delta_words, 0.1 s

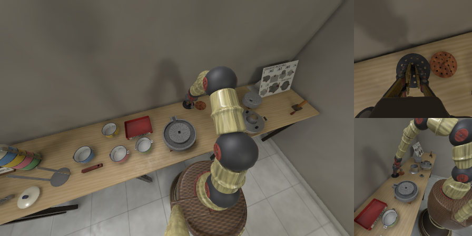R 112 850 707, -4 91 42, 100 0 9, 13. Head -9 57. Camera 942, 0 85 53, 100 0 0

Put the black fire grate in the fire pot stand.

R right 46 up 30 near 13 cw 3 close 13
